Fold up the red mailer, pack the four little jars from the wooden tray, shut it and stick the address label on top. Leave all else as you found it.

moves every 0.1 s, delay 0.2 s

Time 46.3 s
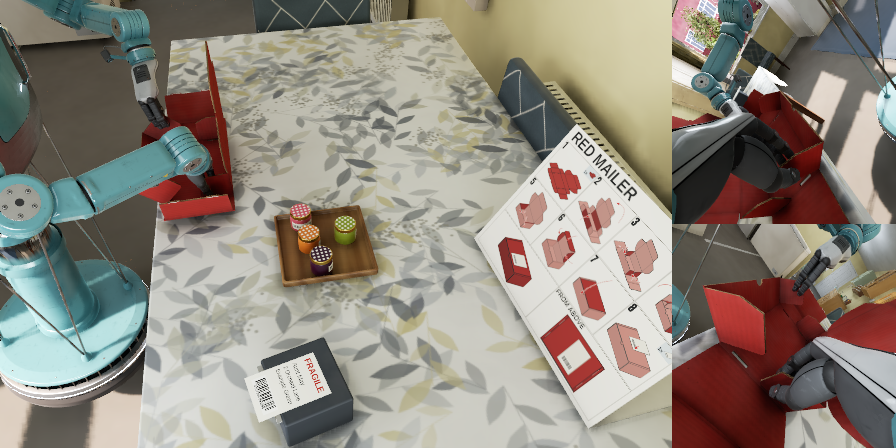C545 R427698476518598505481499598000t518540624i522552625m505553624e374643405 L392686527520598504479500598013t515468624i521441626m504440626e327645595

Lt500495500i500505500m500505500
Lt500495500i500504500m500505500
L502501500t500497500m500504500
L507501500t501492497i499507498m500502499
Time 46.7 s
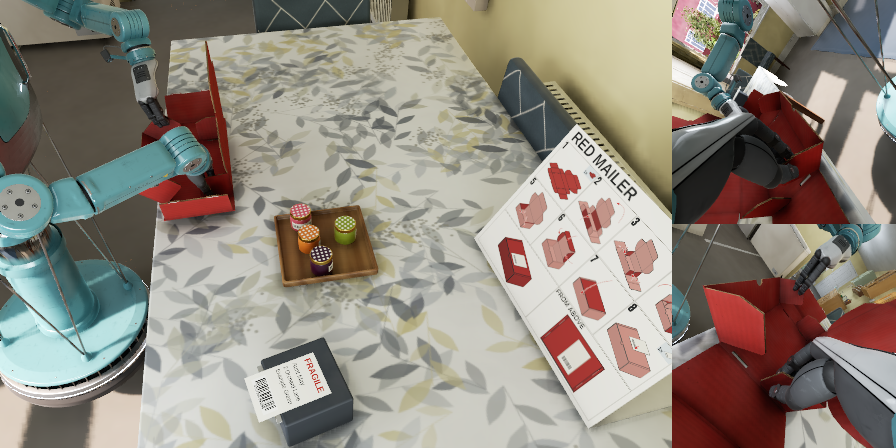C545 R427698476518598505481499598000t518540624i522552625m505553624e374643405 L392686527520598504479500598002t515463625i521447626m504446625e327645595

L513502500t502483493i498512495m500504497
L517504501t502477489i498516492m500506495
R501510498499500499500 L518505503t502478490
R499510497500500493500 L517507503t503477490i499515493m501508496
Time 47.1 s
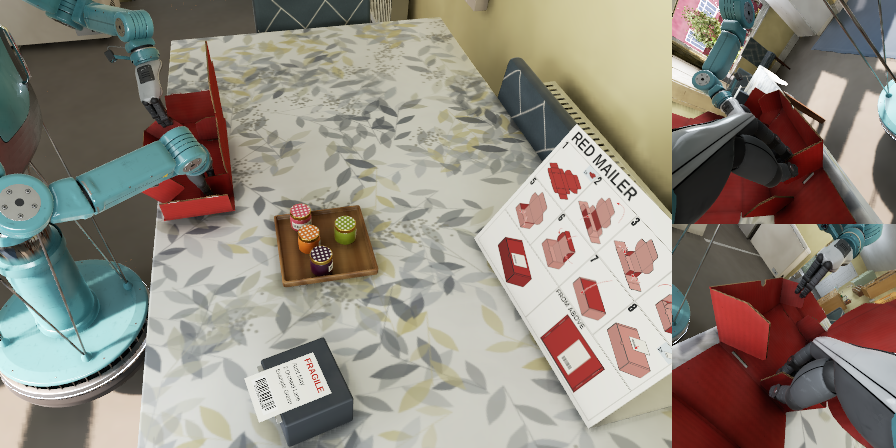C545 R427698476518598505481499598000t518540624i522552625m505553624e374643405 L395687527520598504479500598000t515461624i521449626m504447625e328646594

R497510497502500486500 L516509503i499514494m501509496
R497511497503500482500 L514511503
R497511497503500480500 L512512503
R497511498503500479500 L509512503
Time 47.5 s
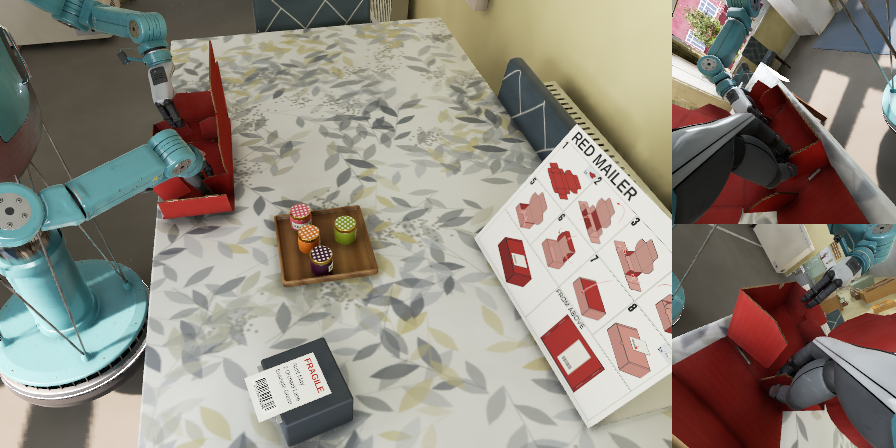C545 R427698476531595507481499598000t518540624i522552625m505553625e371645402 L402689528520598504479500598000t515461624i523450625m504447625e332646592

R497511498503500479500 L507510502
R498511498503500480500
R498511498503499482500 L501506501
R498510498503499484500
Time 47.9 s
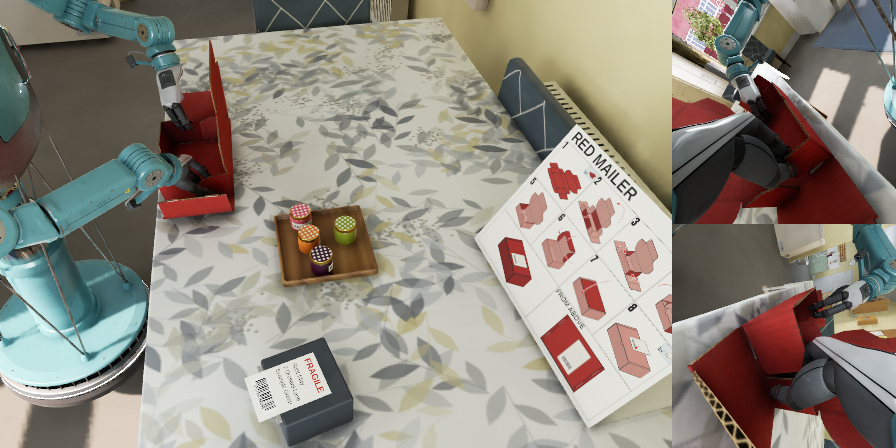C545 R427699476558581512481499598000t516541624i523552625m505553625e361649395 L405691528520598504479500598000t514461624i522450625m504447626e334646590

R499510499502500487500
R500510499501500490500t504521491i497485494m500493496 Lt505477491m501510495
R500510499500500492500 Lt504483494i498511495m501507496
R500510499500500495500 Lt501494499i499504499m500503499
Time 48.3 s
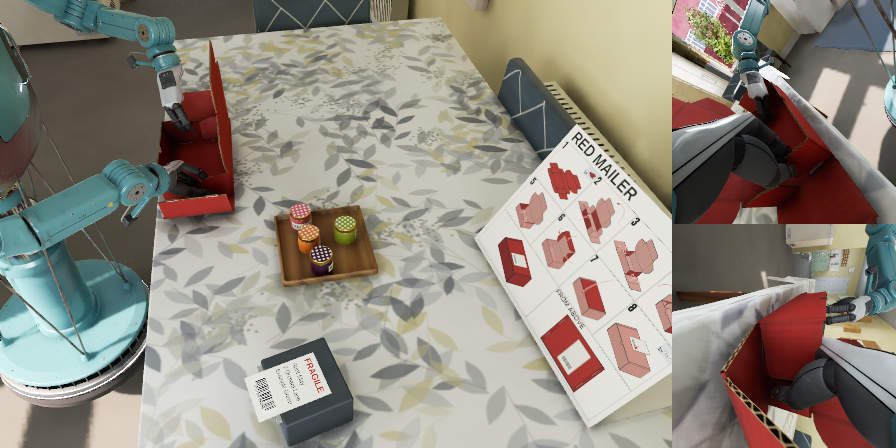C545 R426699476574566515480499598000t515540624i523552625m505553625e353651393 L405691528520598504479500598000t514461624i522450625m504447626e334646590

Rt502521491 Lt500501500i500499500m500499500
R501510498 Li500498500m500498500
Lt500501499i500497500m500497500
Lt500502500m500497500
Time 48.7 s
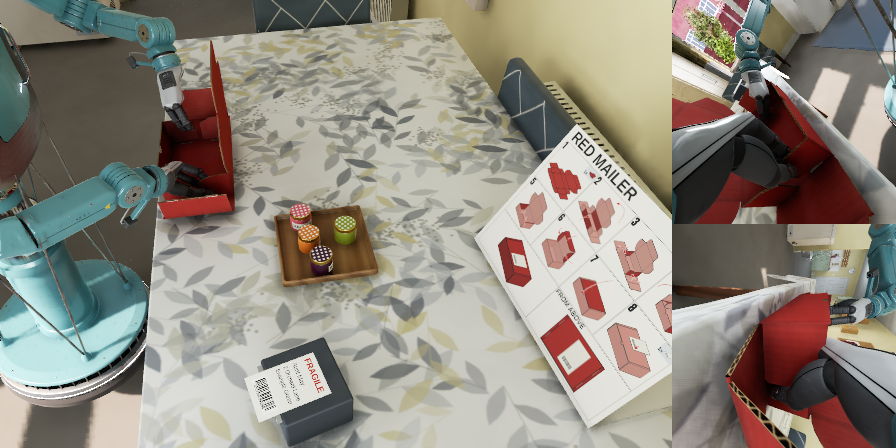C545 R426699476575564516480499598000t515541624i521552626m505553625e351652393 L405692528520598504479500598000t513463624i522449626m503446626e334646590

Lt501506500i500492500m500493500
Lt501508500i500490500m500492500
Lt501505500
Lt501502500i499495500
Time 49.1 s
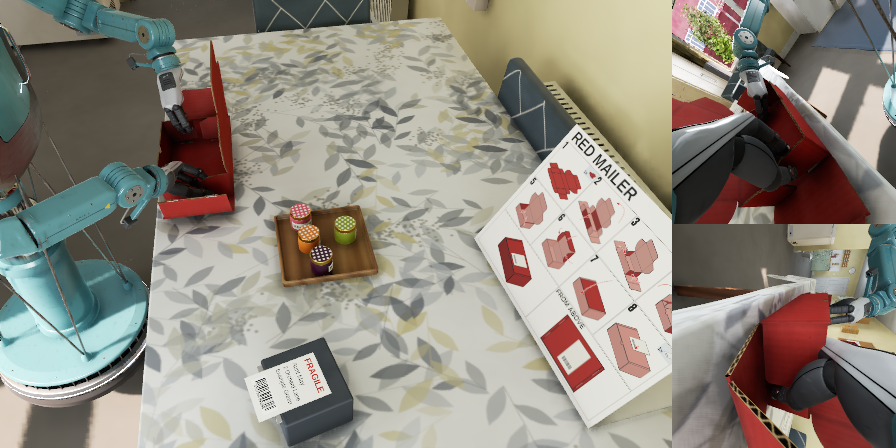C545 R426699476575564516480499598000t515541624i521552626m505553625e351652392 L405692529520598504479500598009t514467624i522444625m504441626e334646590

L501499500
L500495500
L499490500
L496481500499499500500
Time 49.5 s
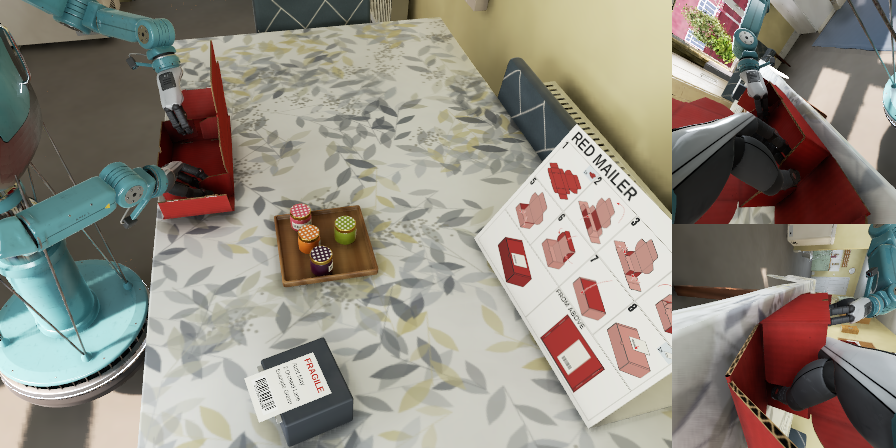C545 R426699476575564516481499598000t515541624i521552626m505553625e351652393 L405692529520598504479500598018t515470624i521437625m504436626e334646590

L495474502498499500500t500503500i500497500m501497499
L495470509495496498500t500508500i500491500m501492499
L496469518491492496500t500514500i500486500m500487500
L496471526488489495500t500517500i500483500m500483500
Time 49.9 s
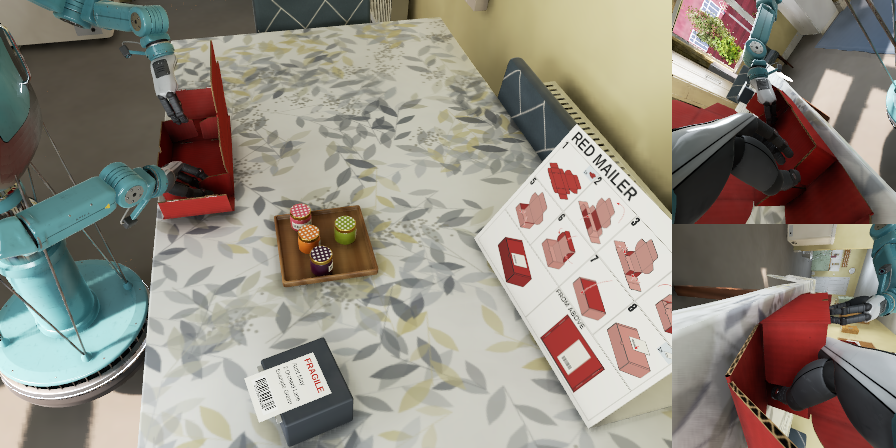C545 R426699476575564516481499598000t515541624i521552626m505553625e351652393 L403683529521598503477502597021t515471624i521436625m504435625e334644592

L499474530486488494500t500516500i500484500m500484500
L502484534485486493500i500490500m500490500
L506495537484486493500
L510506539483485492500e465501505
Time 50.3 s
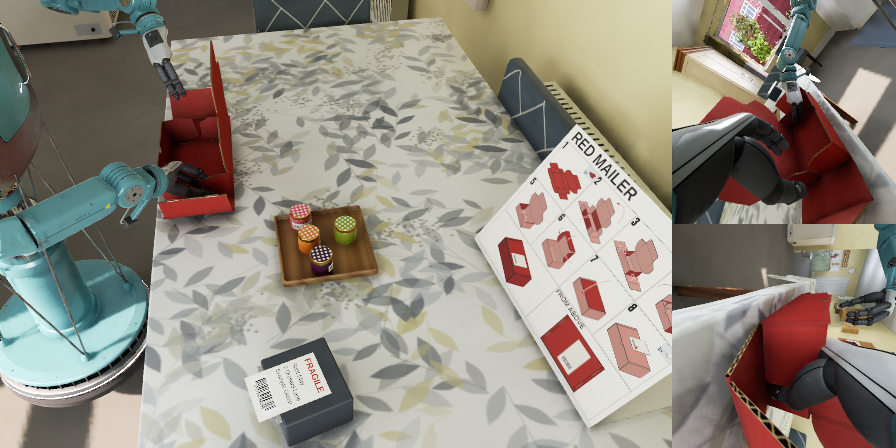C545 R426699476575564516480499598000t515540624i521552626m505553625e351652392 L402671540530595489463522590058t515489624i521417626m504416625e322640602

L513513540483485492500
L513516541483484492500
L512517540484484492500
L510518534487487494500
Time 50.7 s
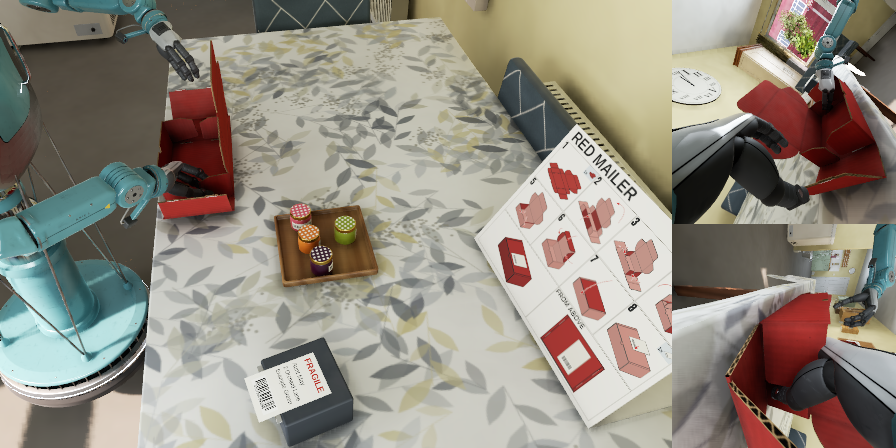C545 R426699476575564516480499598000t515540624i521552626m505553625e351652392 L406673556544586474449548571063t515493624i521414625m504414625e308639605

L507519527490490495500
L504520517494495497500
L502522509498498499500
L501521505
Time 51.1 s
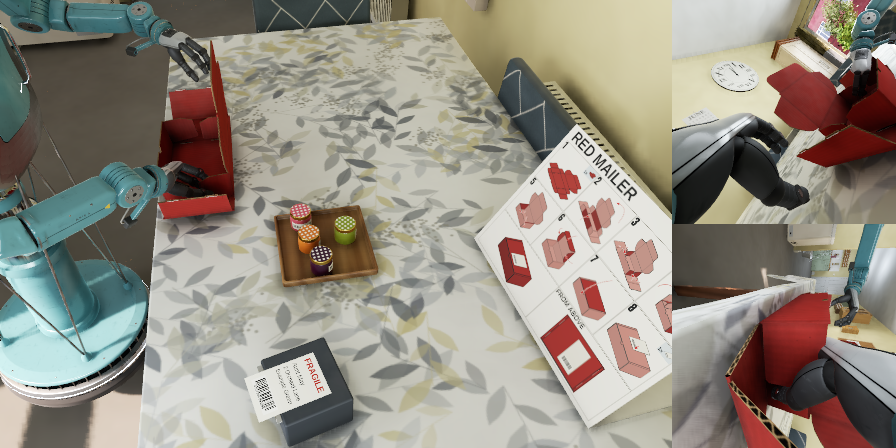C545 R426699476575564516480499598000t515540624i521552626m505553625e351652392 L410680570556576468443564551063t515493624i521414625m504414625e301649596

L500520504
L500516503
L501511502
hold
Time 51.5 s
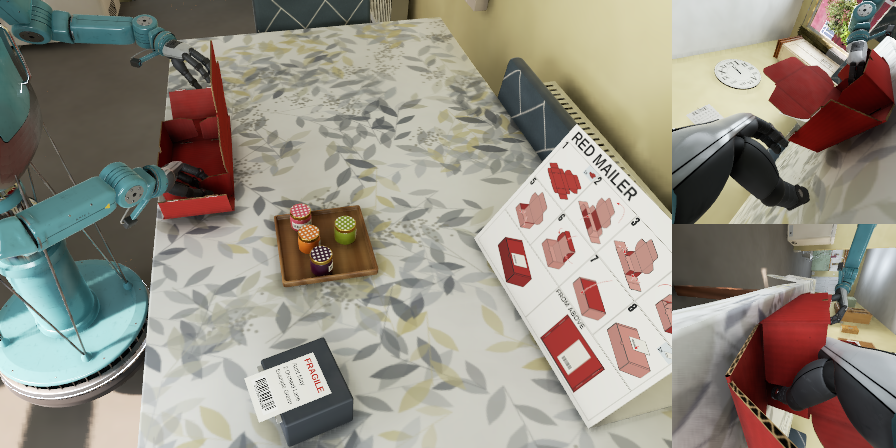C545 R426699476575564516481499598000t515540624i521552626m505553625e351652392 L410688572557576468443565550063t515493624i521414625m504414625e302653591

hold
hold
L505506497499501499500
L510511493497503497500
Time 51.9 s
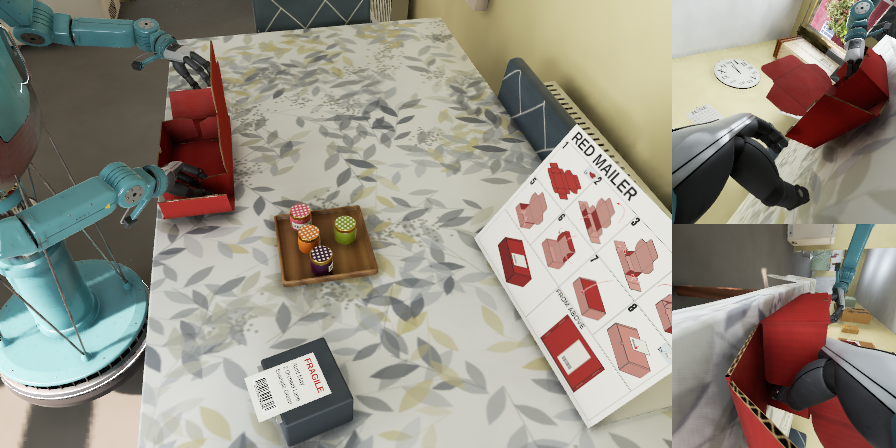C545 R426699476575564516481499598000t515540624i521552626m505553625e351652393 L410690572557576468443565551063t515493624i521414625m504414625e303654590

L512513490496503495500
L511512490496503495500
L507507487497502496500
L504502483496501496500
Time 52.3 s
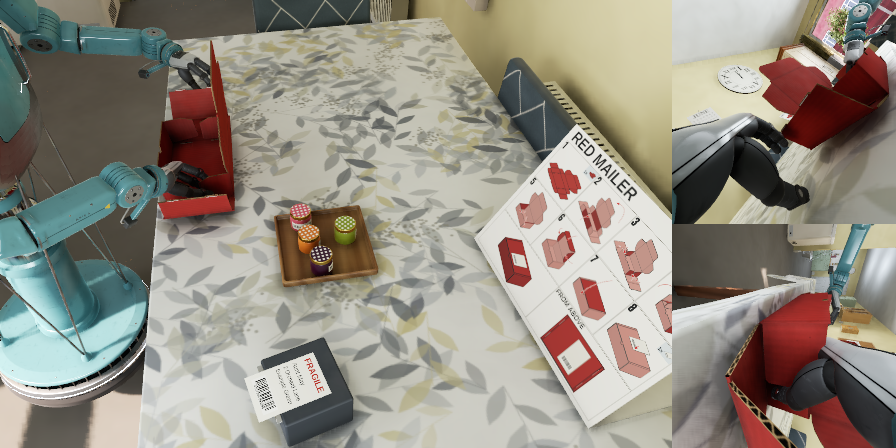C545 R426699476575564516481499598000t515540624i521552626m505553625e351652393 L414694569560571463448570550063t515493624i521414625m504414625e308656585

L502501481496501495500
L502501482496501495500
L502501482496501495500
L502501481496501495500
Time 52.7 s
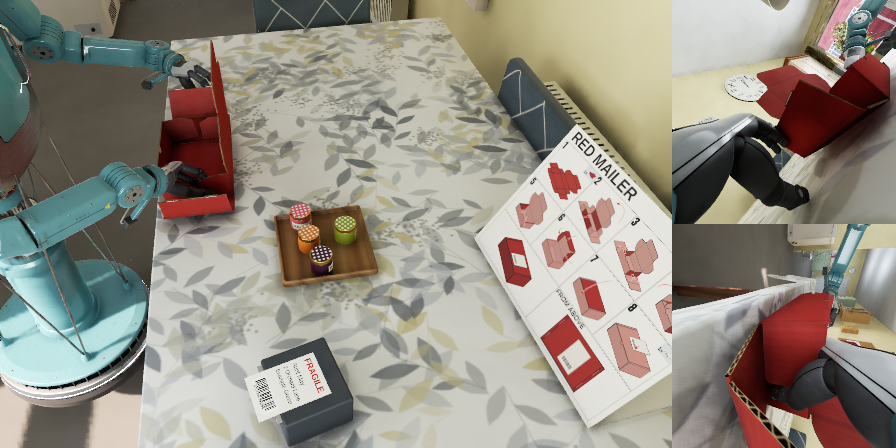C545 R426699476575564516481499598000t515540624i521552626m505553625e351652393 L415695562564564458454576547063t515493624i521414625m504414625e312659579

L502501481496500495500
L502501481496500496500e502504489
L503501480497501497500
L503500480499501498500
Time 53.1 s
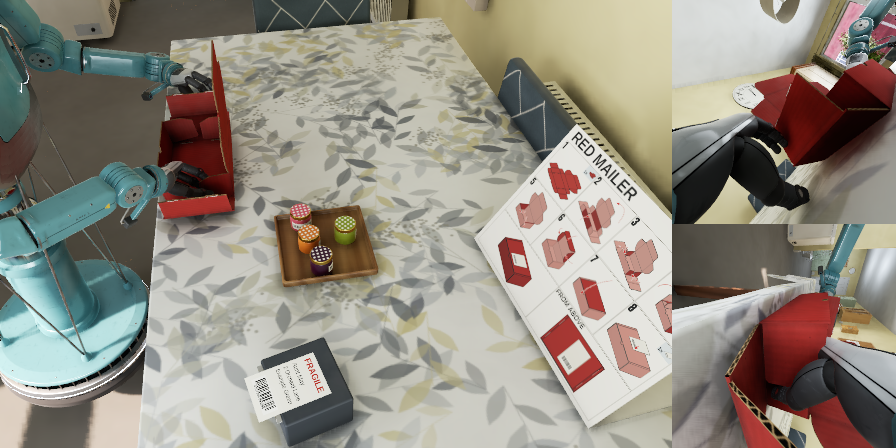C545 R426699476575564516480499598000t515541624i521552626m505553625e351652393 L416694554568557453461582542063t515493624i521414625m504414625e313662573

L503497482499501498500i501500500
L502493484499500498500t500498500i501502500m500502500
L503490487499500498500t501495500m500501500
L503489488499501499500t501491500i500505500m500502500
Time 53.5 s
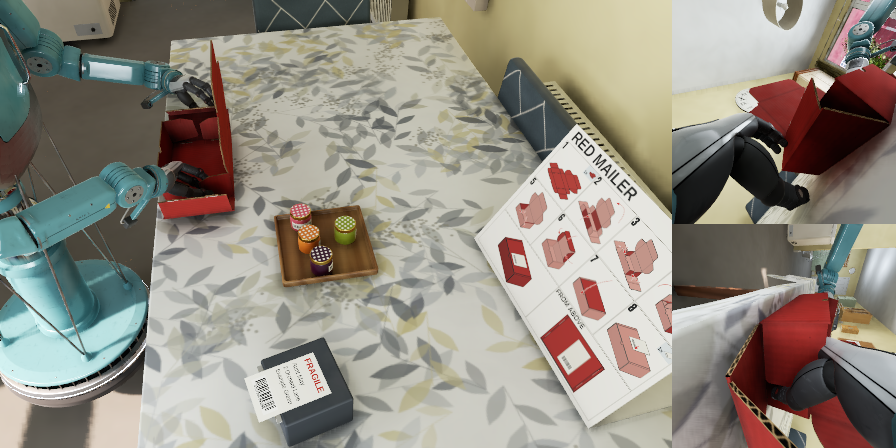C545 R426699476575564516481499598000t515540624i521552626m505553625e351652393 L417693546570553451464584540064t515493624i521413625m504414625e313663569

L503490488502504501500t501487500i500507500m500504500
L504491487505508502500t501488499i500508500m500505499
L506490486510514503500t500504500i501500500m500501500
L507491483514519503500t500508500i500498500
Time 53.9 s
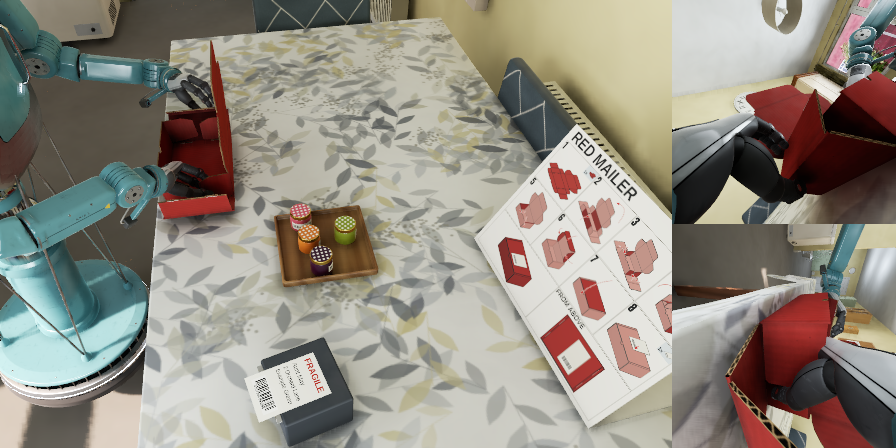C545 R426699476575564516481499598000t515540624i521552626m505553625e351652393 L417688541568553449466584542050t515483624i521419625m504417625e312664568

L508493482518521502500t500510500
L508496482520521501500t500506500i500498500
L508499482522520501500
L508501483523519501500
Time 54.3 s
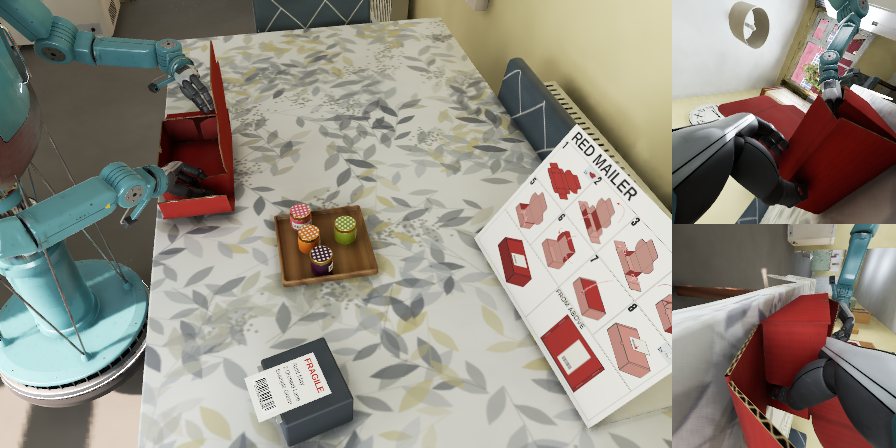C545 R426699476575564516481499598000t515540624i521553626m505553625e351652392 L419685534552567447478571567058t515491624i521418625m504418625e321659576

L507502485522515501500t500498500
L505504488521510502500t500492500i500504500m500502500e523484507
L504506491521502503500t500490500i500505500
L504508495521496504500
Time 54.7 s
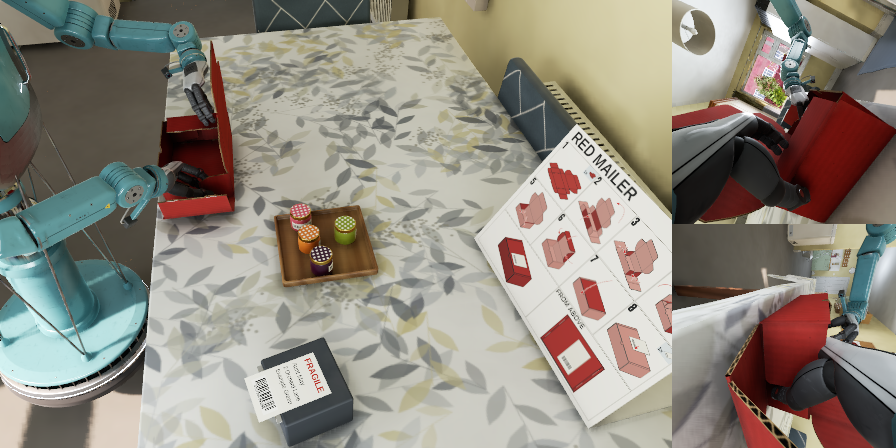C545 R426699476575564515481499598000t515541624i521552626m505553625e351652393 L421686528539583460497545589061t516493624i521417625m504417625e335651581

L503509498518494503500t500492500m500502500
L503509500514494502500t500493500i500506500
L502508500508496501500t500492500i500507500m500503500
Lt501492499i500509499m500503499
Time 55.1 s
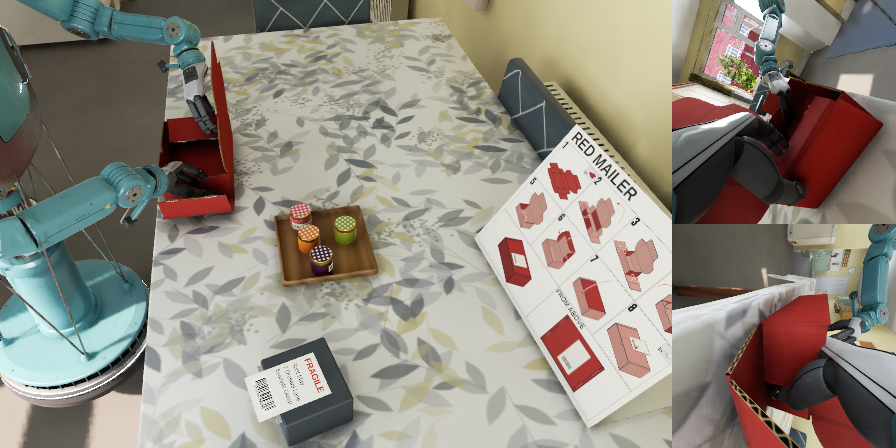C545 R427699476575564515481499598000t515541624i521552626m505553625e351652393 L422689527536592486491518598053t515487624i521417625m504420625e340647583

L501506501501500501500t501491499i500510499m500503499
Lt501489498i500511499m500503499
Lt501489499i500512499
L501505500m500502500
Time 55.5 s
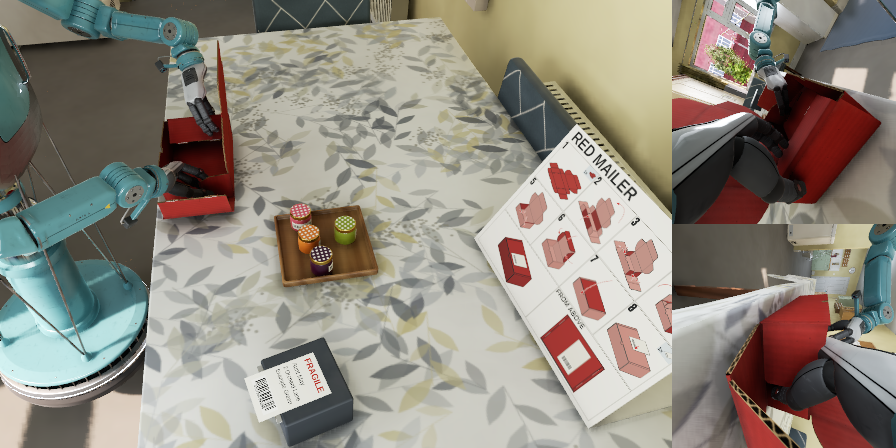C545 R427699476575564515481499598000t515541624i521552626m505553625e352652393 L422689527536593491489514598050t515485624i521417625m504423624e341646584

Lt501493499i500510499m500501500
L501507500502500501500t500496500i500508500m500499501
L501512501504500504500t500495500
L501516501505499506500
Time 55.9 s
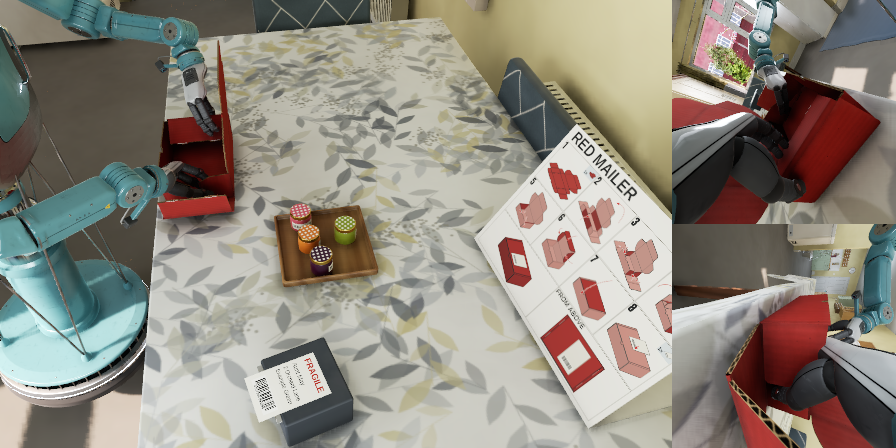C545 R427699476575564515481499598000t515541624i521552626m505553625e351652393 L423689527536593491489513599048t515484624i521418625m504425624e341646584

L502515502504499506500t501494500i500506500m500502500
L502515503505499505500t501493500m500503500
L501516503506498504500i500504500
L501514503506498504500t500495499m500503499
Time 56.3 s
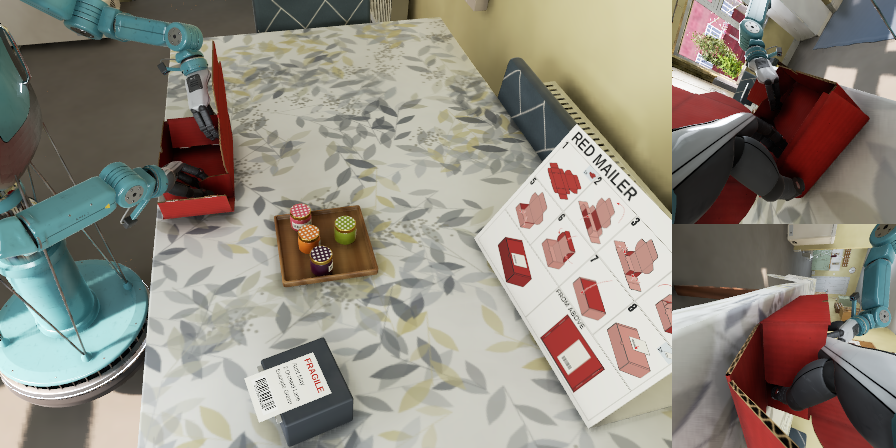C545 R427699476575564515481499598000t515540624i521552626m505553625e351652393 L423695528529596498487506599040t515480624i521425625m504424625e344646582

L501511503506498504500t500497499i500504499
L501509504506498504500m500501500
L501507503505499502500i500504500
L501506502503499501500
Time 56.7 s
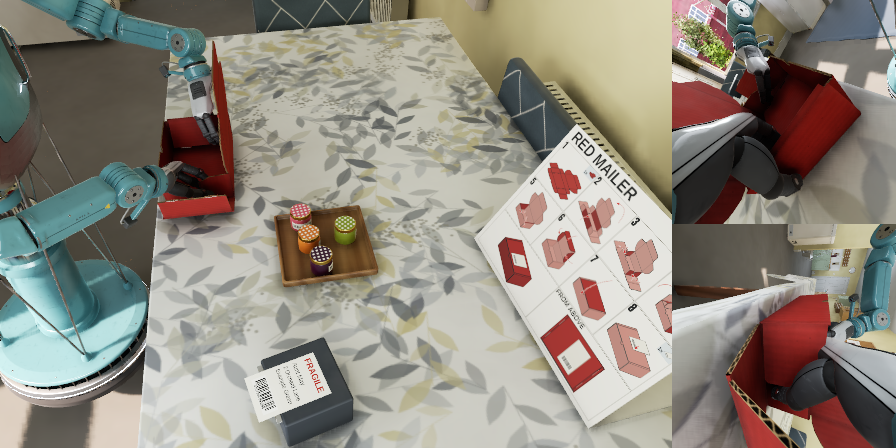C545 R427699476575564515481499598000t515540624i521552626m505553625e351652393 L423698529524597507485497599034t515476624i521426625m504427624e346645580

L500505503503499501500
hold
Lm500501500
L500505504498501501500
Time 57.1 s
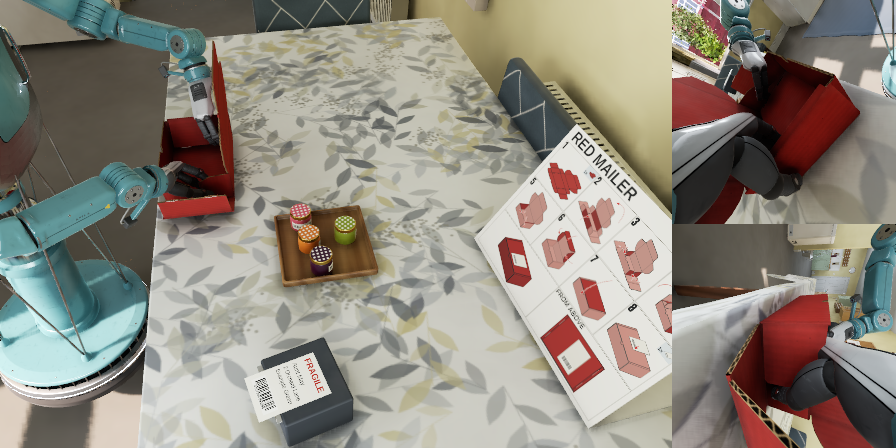C545 R427699476575564515481499598000t515540624i521552626m505553625e351652393 L423699530523597511483493598034t515475623i521426625m504427625e347645579

L500505505493502500500
L500505506489503499500
L500504506487503498500
L500504506487503498500
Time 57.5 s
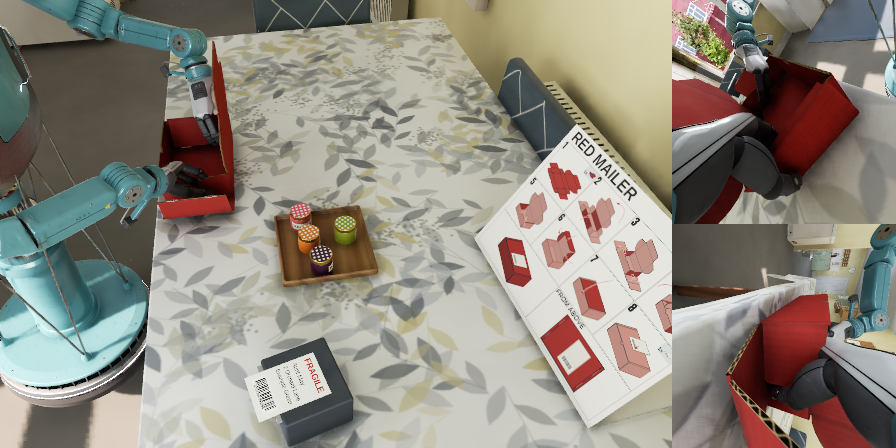C545 R427699476575564515481499598000t515540624i521552626m505553625e351652393 L423699530524597504485499599034t515475623i521426625m504427625e347645579

L500502506488503498500
L500502506489503498500t500499500i500505499
L501501505490502499500t500495499i500508498m500505499
L501500504491502499500t500494499i500509498
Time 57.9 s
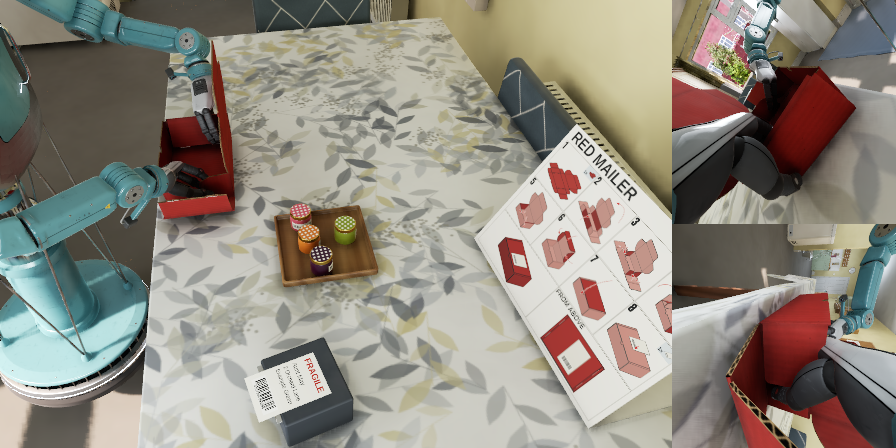C545 R427699476575564516481499598000t515540624i521552626m505553625e351652393 L422700531526595485491518598034t515475623i521425626m504427625e344647580

L501500503494501499500t500494499i500509499m500505499
Lt501494499i499509499m500504499
L501500502t501493499i499510499m500505499
L501500502499500500500t501491498i499511498m500505499
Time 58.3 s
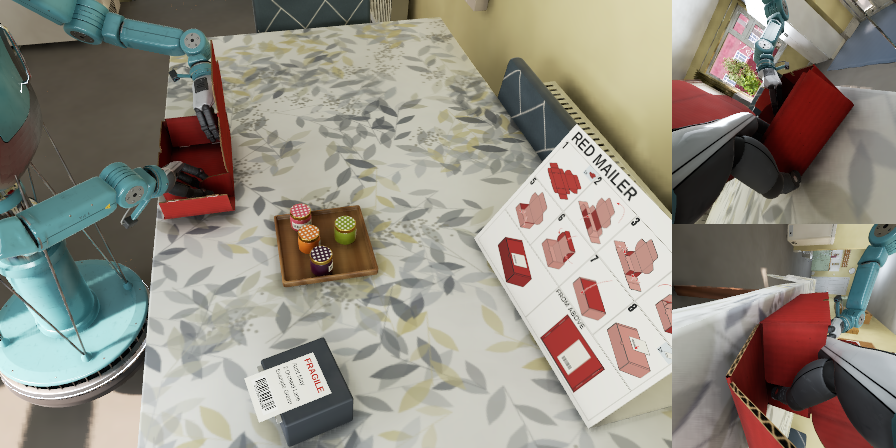C545 R427699476575564516480499598000t515540624i521552626m505553625e352652393 L422700531527593475493527596028t516472623i522428625m504429625e343648579

Lt501490498i500511498m500505499
Lt501489497i500512497m500506499
Lt501488497i500513497
Lt501487496m500506498
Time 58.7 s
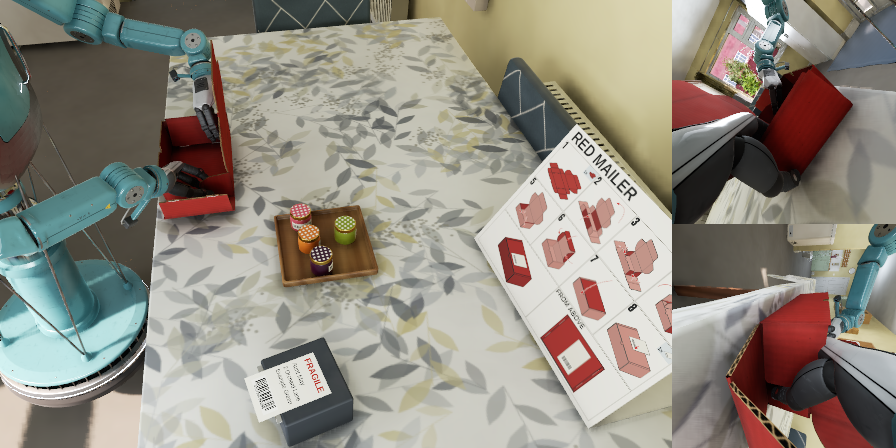C545 R427699476575564516480499598000t515540624i521552626m505553625e352652393 L422700532527593475493528596024t516470623i521430625m504432625e343648579

Lt501486496i499514496m500507498
Lt501485496i499514496
Lt501484495i499515496m500507498
Lt502483495
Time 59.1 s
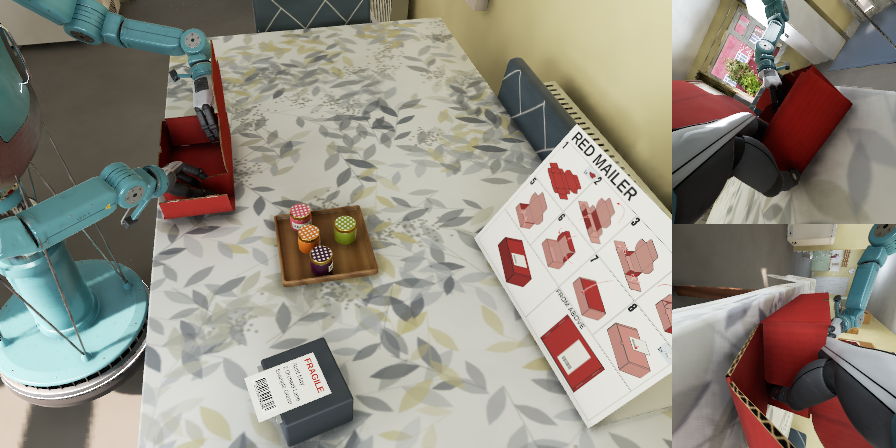C545 R427699476575564516480499598000t515540624i521552626m505553625e352652392 L422700532527593475493528596021t515469623i522432625m504433625e343648579

Lt502482494i499516495m500508497
L501500499501499500500t501487496i499511497m500505498
L501501497509497501500t500496499i500503499m500501499
L501501495517495503500t500500501m500501500
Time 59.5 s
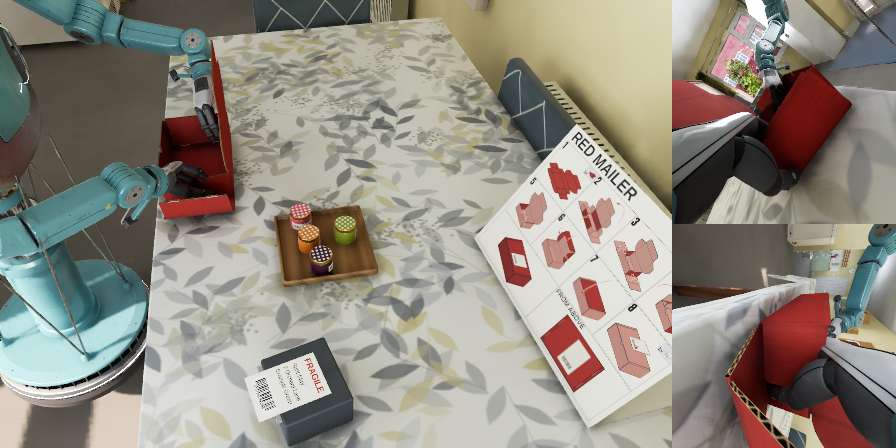C545 R427699476575564516480499598000t515540624i521552626m505553625e352652392 L422700532527593475493528596019t515468623i522433625m504434625e343648579

L502501493521494504500t501490498i499509498m501504499
L502501494521494504500t503479493i499514496m501507498
L502501497515496502500t503476491i499514496
L501501498507498501500t503475491
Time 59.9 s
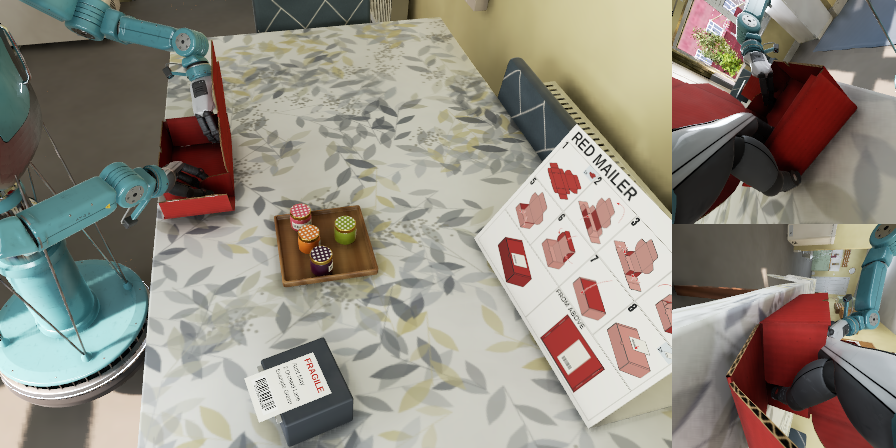C545 R427699476575564516481499598000t515540624i521552626m505553625e352652393 L423700531524597500485503599021t515472624i521435625m504436624e345646580

L500501498503500501500t503473489i499512496m500504499
Lt504471487i499514495m500505498
L501501498501500500500t505470487i499515495
L500501498499500500500t505469486i499516494m500507498
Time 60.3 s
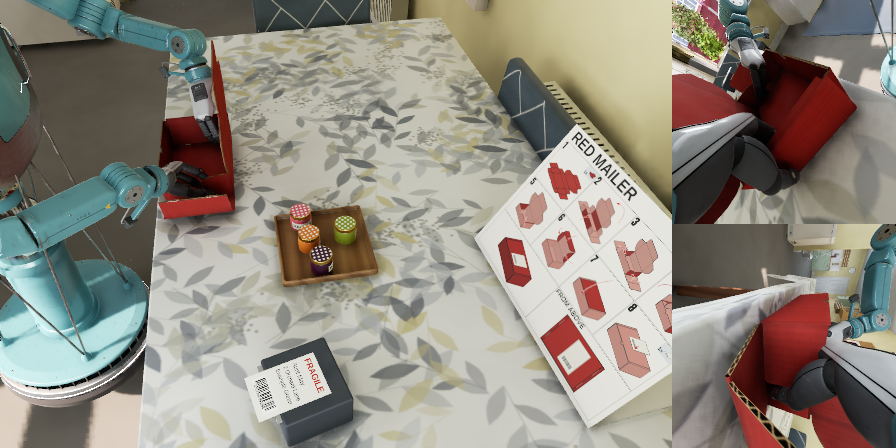C545 R427699476575564516481499598000t515540624i521552626m505553625e352652393 L423700531522597512483492598015t515468623i521438624m505438624e347645579

L500500499494502499500
L500501501489503499500
L500501501486503498500
L500501501486504498500
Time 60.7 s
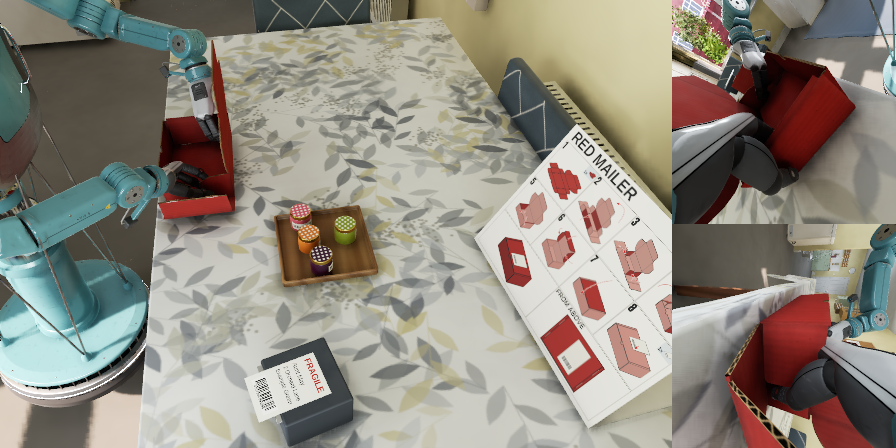C545 R427699476575564516481499598000t515540624i521552626m505553625e352652393 L423700531524597507484497599013t514467623i521439624m504439624e347645580

L500500501487504498500
L500499501487503498500
L499499501488503499500i500518493m500508496
L500500501490502499500t506473488m500509496
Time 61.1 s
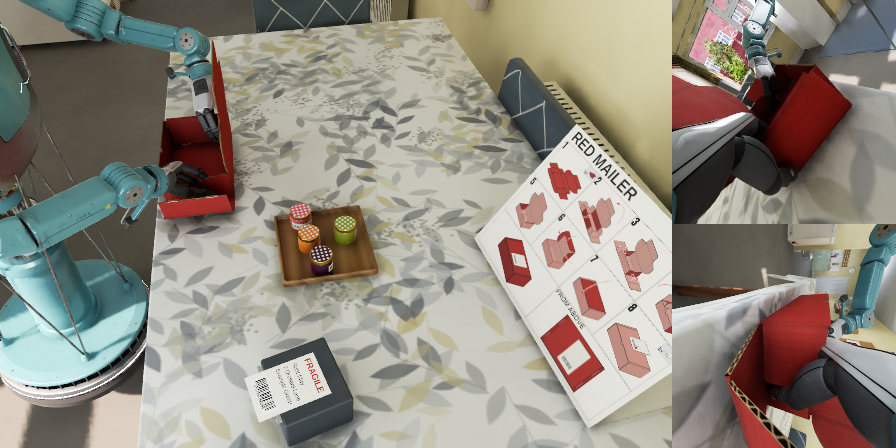C545 R427699476575564516481499598000t515540624i521552626m505553625e351652393 L423700532526596488489516598012t514465622i521438625m504438625e344646581

L500500499493502499500
L500500498495501499500
Lt505475489i498520492m500510495
hold
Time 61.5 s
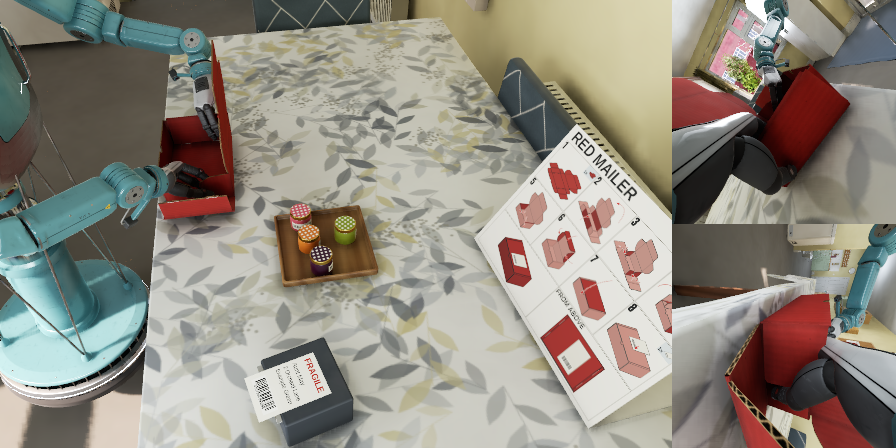C545 R427699476575564516480499598000t515540624i521552626m505553625e352652392 L423700533527593477492526596011t515463622i522437625m504437625e343647580

hold
L500500493507499501500t504482493i499514495m501508497
L501500489516498503500t501501501i499502499m501502499
L501500488521496504500t502488497i499510497m501506498
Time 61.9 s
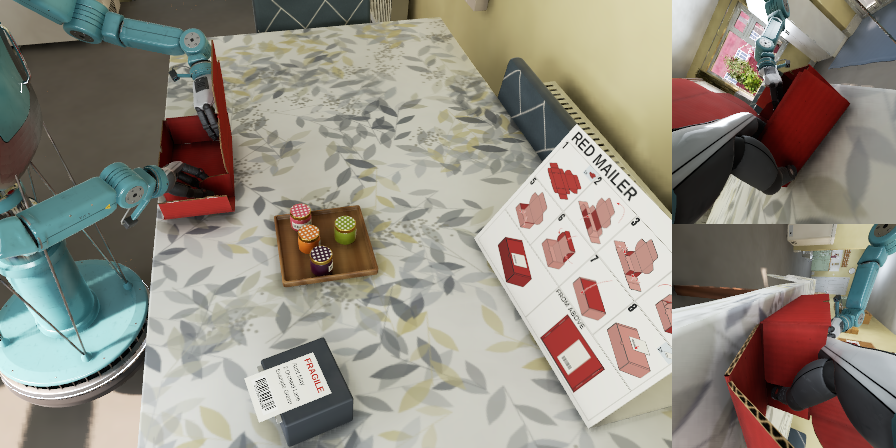C545 R427699476575564516480499598000t515540624i521552626m505553625e352652392 L423700532527594477491526596011t514463622i522437625m503437625e343647580

L501500490521495503500t504473490i499517494m500508497
L501500493514496502500t505465485i499518493m500508497
L501500494506498501500t505466484m500507497
L500500496502500501500t505469485i499515494m500507497
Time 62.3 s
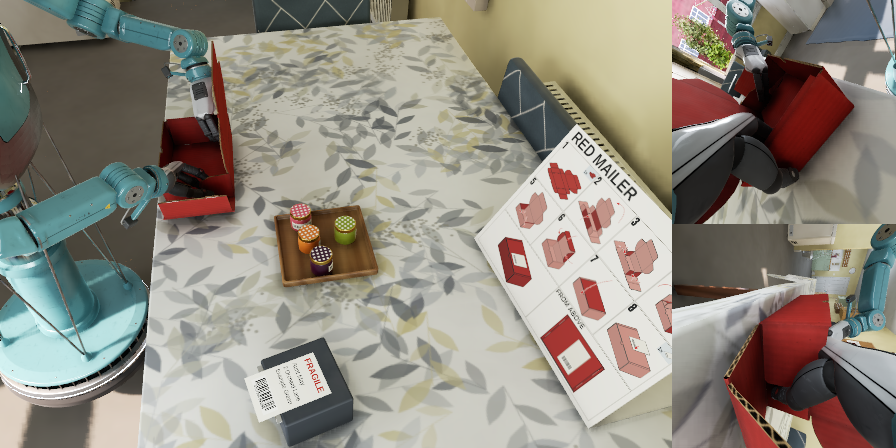C545 R427699476575564516481499598000t515541624i521553626m505553625e351652393 L423700531524597508485496599009t514465623i521441624m504441624e346645580

L499500496501500501500i499515494
hold
L500500497
L499500498494502500500
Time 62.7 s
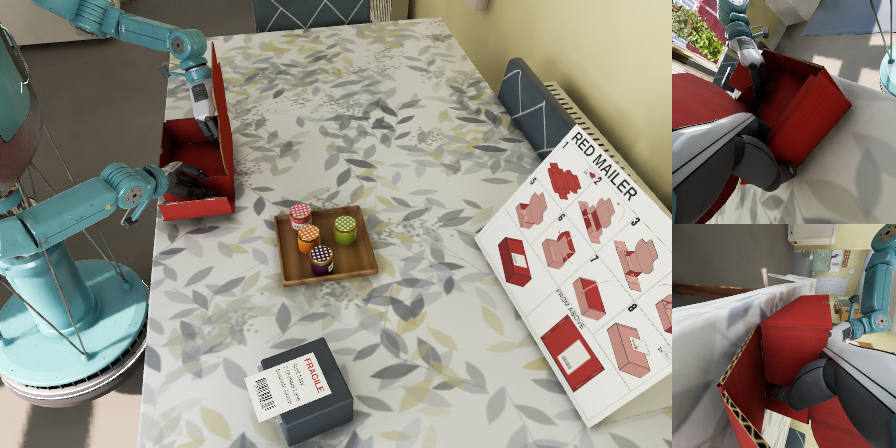C545 R427699476576563516480499598000t515541624i520553626m505553625e351652392 L423700531523597512483491598005t514462623i521442624m504442624e348644579

L499500499489504499500
L499501500486504498500
L500500500485504498500
L500500500486503498500
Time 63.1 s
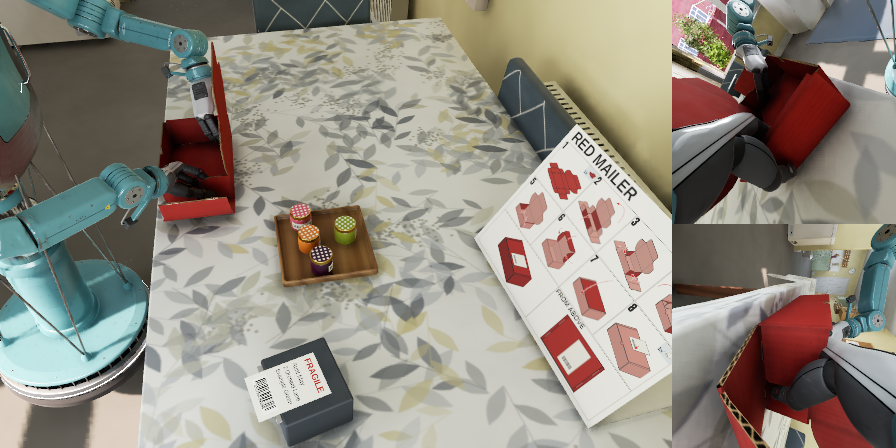C545 R427699476576563516480499598000t515541624i520553626m505553625e351652392 L423700531524597503486501599005t514462623i521442624m503441624e347645580

L500499500487503498500
L500499500488503498500
L500499500490503499500
L500499499493502499500
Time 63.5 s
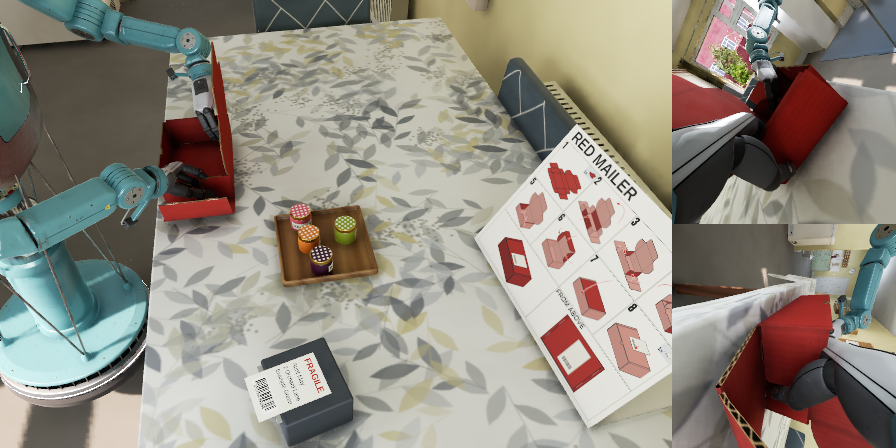C545 R427699476576563516480499598000t515541624i520553626m505553625e351652392 L423700532527595484490519598004t514460622i521441625m503441625e344646581

L500499499495501499500t505474487i499517492
hold
L500499499497501500500
hold
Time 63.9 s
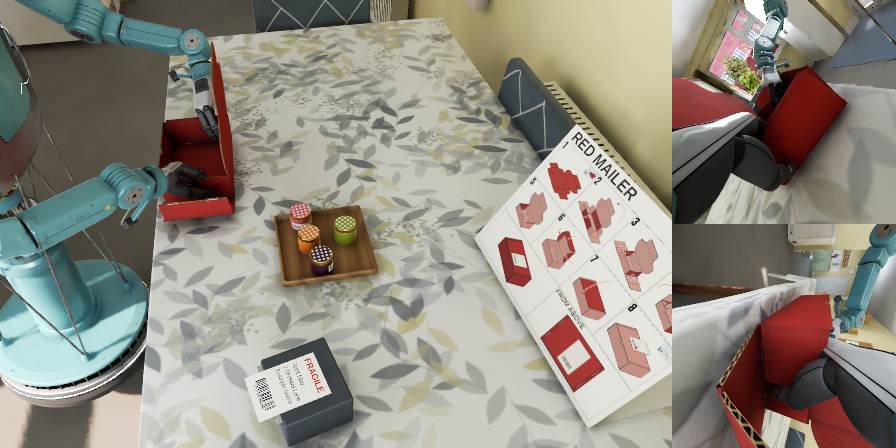C545 R427699476576563516480499598000t515541624i520553626m505553625e351652392 L423700532527593477492526596004t514460622i520441624m503440625e343647580

hold
L499499496505499492500t505476489i500516494m501507497e490502509
L498500494511497484500t504483493i500511496m501505498
L496501494511496479500
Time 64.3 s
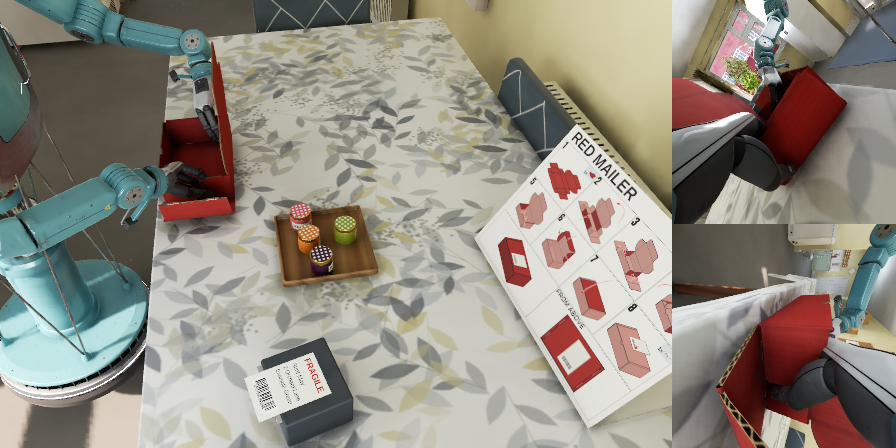C545 R427699476576563516480499598000t515541624i520553626m505553625e351652392 L423700532528593478492525596004t514460622i520441624m503440625e344647580

L496502494509497478500i500511496
L496502496506499479500t503481492
L496503497504500481500t503481492i500510497
L497504497502500484500i499508497m500503498
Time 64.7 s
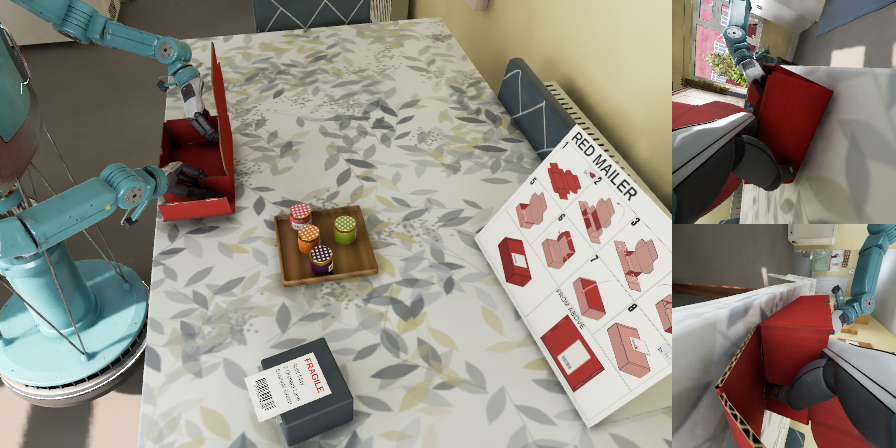C545 R427699476576563516480499598000t515541624i520553626m505552625e351652392 L423700531555583495492512599005t515461623i521441624m504441625e334650585

L497506497502501487500
L496511498502501490500t497480491m500502499
L496514499503501491500t498482493i500509496m500504498
L496515499
